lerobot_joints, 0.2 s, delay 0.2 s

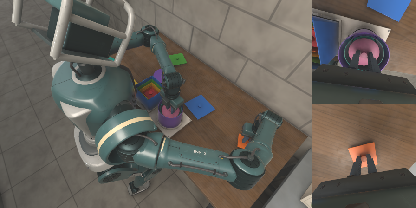R joints 87 46 -108 66 -84 70 -20, 553 -363 27, 0 0 -100, 63 -77 0, 17. L joints 84 5 -93 109 -97 89 -67, 304 -58 101, 0 0 -100, 15 -99 0, 24. Torso joints 377. Base. Camera 31 -425 811, 26 50 -83, 87 -49 -2
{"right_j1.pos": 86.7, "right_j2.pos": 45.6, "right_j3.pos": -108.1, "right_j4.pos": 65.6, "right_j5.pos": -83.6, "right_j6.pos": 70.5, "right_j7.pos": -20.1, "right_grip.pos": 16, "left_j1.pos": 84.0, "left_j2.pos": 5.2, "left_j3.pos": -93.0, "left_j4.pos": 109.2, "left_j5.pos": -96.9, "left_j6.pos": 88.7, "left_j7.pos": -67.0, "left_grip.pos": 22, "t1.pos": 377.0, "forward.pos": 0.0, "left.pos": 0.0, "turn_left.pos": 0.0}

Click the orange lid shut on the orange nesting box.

{"right_j1.pos": 93.3, "right_j2.pos": 48.8, "right_j3.pos": -107.2, "right_j4.pos": 77.3, "right_j5.pos": -84.6, "right_j6.pos": 76.2, "right_j7.pos": -9.5, "right_grip.pos": 11, "left_j1.pos": 87.3, "left_j2.pos": 5.6, "left_j3.pos": -89.1, "left_j4.pos": 110.4, "left_j5.pos": -92.6, "left_j6.pos": 91.6, "left_j7.pos": -65.9, "left_grip.pos": 22, "t1.pos": 376.8, "forward.pos": 0.0, "left.pos": -0.1, "turn_left.pos": 0.0}
